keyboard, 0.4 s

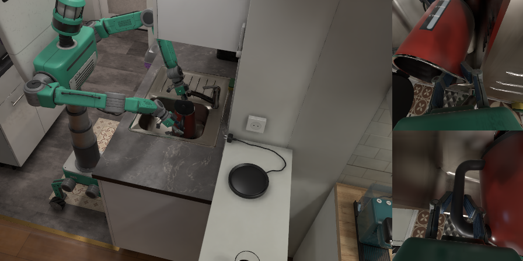R -3 1510 1461, 70 71 -10, 14 0 99, 24. L 21 1467 1642, 37 87 -34, 13 31 94, 11. Base. Camera 1480, 4 72 70, 100 -5 0

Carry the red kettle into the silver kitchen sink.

R> x23 L> f4 z32
